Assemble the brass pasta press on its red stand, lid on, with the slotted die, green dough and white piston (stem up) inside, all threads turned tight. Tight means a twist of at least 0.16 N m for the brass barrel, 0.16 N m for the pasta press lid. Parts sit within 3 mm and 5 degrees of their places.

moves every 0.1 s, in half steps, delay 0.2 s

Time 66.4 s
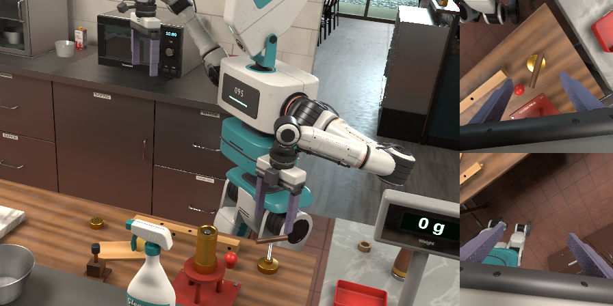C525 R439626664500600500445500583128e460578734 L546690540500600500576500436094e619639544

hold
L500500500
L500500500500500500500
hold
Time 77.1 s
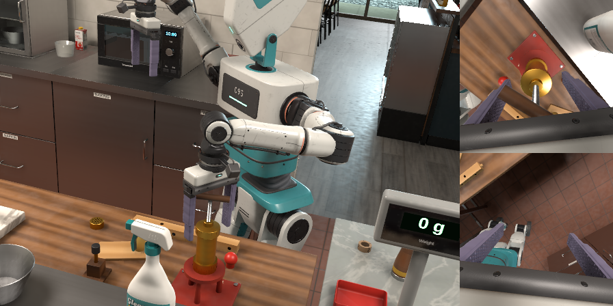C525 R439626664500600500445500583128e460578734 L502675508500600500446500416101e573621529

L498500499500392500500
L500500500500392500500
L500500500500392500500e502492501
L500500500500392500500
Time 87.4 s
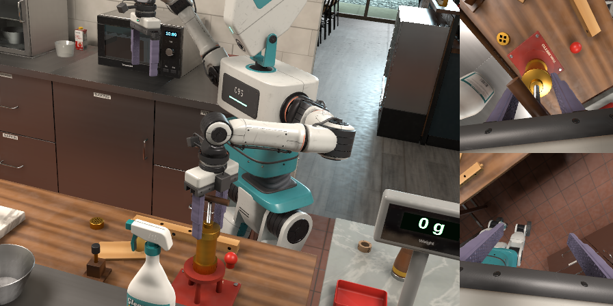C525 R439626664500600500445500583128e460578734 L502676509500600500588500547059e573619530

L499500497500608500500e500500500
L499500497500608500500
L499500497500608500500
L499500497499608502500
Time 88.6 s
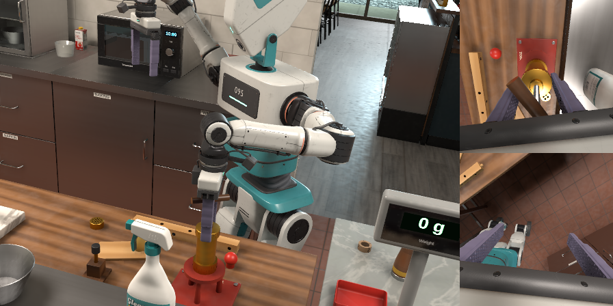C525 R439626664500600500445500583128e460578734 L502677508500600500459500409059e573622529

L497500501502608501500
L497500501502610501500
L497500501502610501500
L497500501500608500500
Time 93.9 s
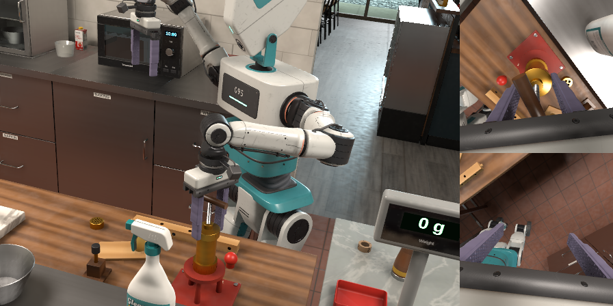C525 R439626664500600500445500583128e460578734 L502677508500600500419500442059e573622529

L498500499500518500490
hold
hold
hold
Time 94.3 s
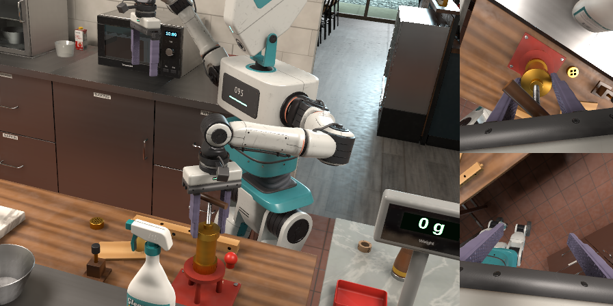C525 R439626664500600500445500583128e460578734 L502677508500600500408500461058e573622529

hold
hold
L498500499500506500520
hold
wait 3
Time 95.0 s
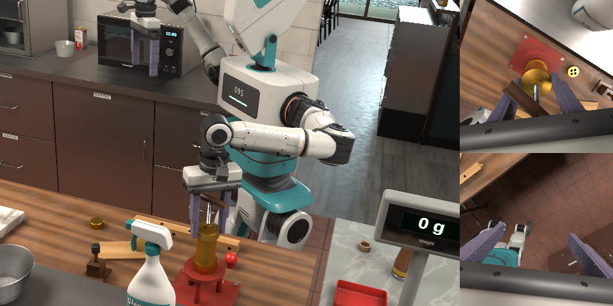C525 R439626664500600500445500583128e460578734 L502677508500600500407500462058e573622529

hold
L501492503
L501478503
L500452500
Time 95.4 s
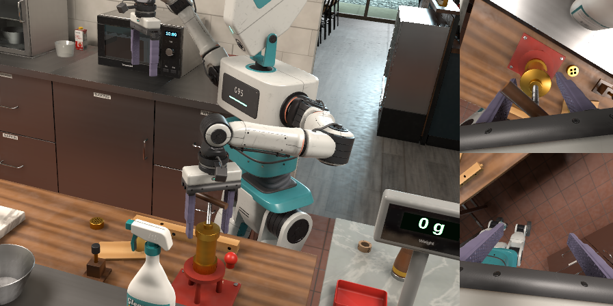C525 R439626664500600500445500583128e460578734 L502676508500600500407500464078e573622529

L500420500
L502400501
L503392503e480446515
L513406519e501438518
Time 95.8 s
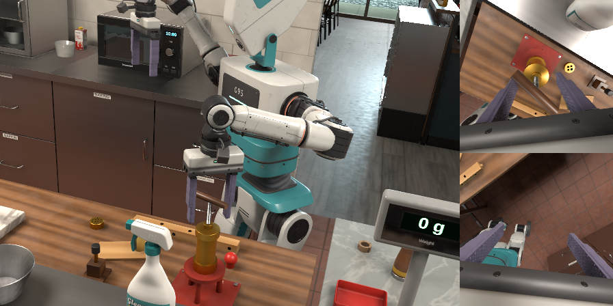C525 R439626664500600500445500583128e460578734 L502658508500600500407500464078e570616530

L531434542e532448516
L549464563e559472511
L558486576e566500503
L552496569e555512500
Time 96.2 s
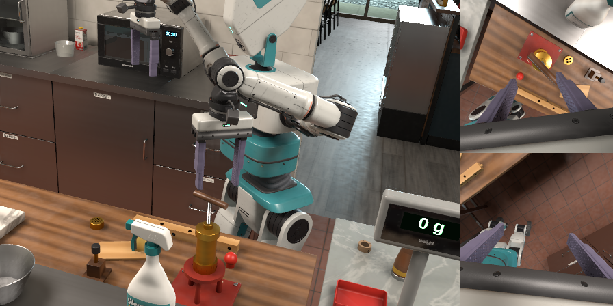C525 R439626664500600500445500583128e460578734 L508645517500600500407500464078e576606534

L535500549e535510500
L518500528
hold
hold
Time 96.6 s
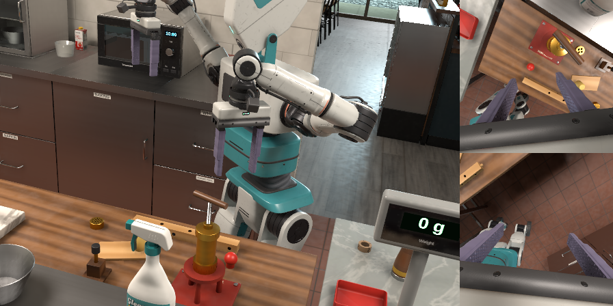C525 R439626664500600500445500583128e460578734 L516644528500600500407499464078e585608534

hold
hold
hold
hold
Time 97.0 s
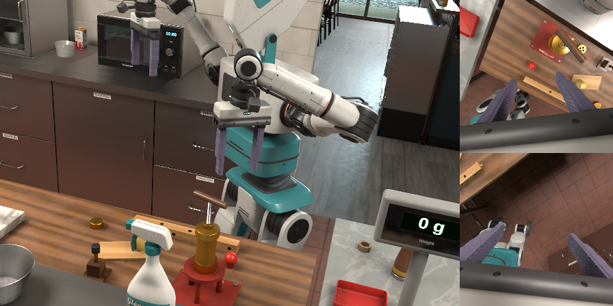C525 R439626664500600500445500583128e460578734 L516645528500600500407500464078e585608534

hold
hold
hold
hold
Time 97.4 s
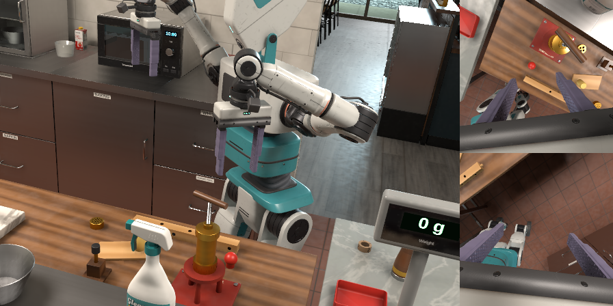C525 R439626664500600500445500583128e460578734 L516645528500600500407500464078e585608534

hold
hold
hold
hold
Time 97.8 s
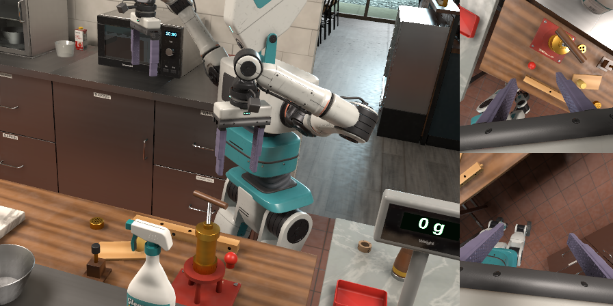C525 R439626664500600500445500583128e460578734 L516645528500600500407500464078e585608534

done
